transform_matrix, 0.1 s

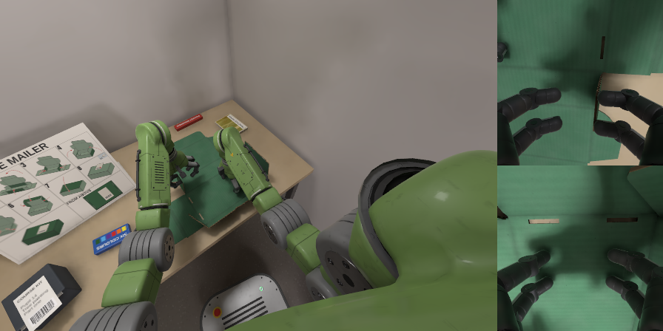R 514 -146 14, 0 0 -100, -97 -24 0, 65, tips 18 -42 143, 18 40 142, -18 40 143, -18 -43 143. L 576 30 71, 4 -10 -99, -23 97 -11, 37, tips 18 25 125, 18 -28 130, -18 -28 130, -18 23 125. Base. Camera 89 -30 720, 54 -24 -81, -41 -91 0
right matrix: 0.241 -0.970 0.003 0.514 -0.970 -0.241 0.004 -0.146 -0.003 -0.004 -1.000 0.014; gripper: 0.065; thumb: 0.018 -0.042 0.143; index: 0.018 0.040 0.142; middle: -0.018 0.040 0.143; ring: -0.018 -0.043 0.143
left matrix: -0.972 -0.234 0.035 0.576 -0.237 0.966 -0.103 0.030 -0.010 -0.108 -0.994 0.071; gripper: 0.037; thumb: 0.018 0.025 0.125; index: 0.018 -0.028 0.130; middle: -0.018 -0.028 0.130; ring: -0.018 0.023 0.125
base: 0.000 0.000 0.000

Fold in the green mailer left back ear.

right matrix: 0.236 -0.972 0.000 0.512 -0.972 -0.236 -0.001 -0.146 0.001 0.000 -1.000 -0.007; gripper: 0.052; thumb: 0.018 -0.041 0.142; index: 0.018 0.035 0.144; middle: -0.018 0.040 0.145; ring: -0.018 -0.050 0.145
left matrix: -0.972 -0.235 0.029 0.581 -0.237 0.962 -0.138 0.010 0.004 -0.141 -0.990 0.048; gripper: 0.040; thumb: 0.018 0.029 0.130; index: 0.018 -0.027 0.130; middle: -0.018 -0.027 0.130; ring: -0.018 0.028 0.130
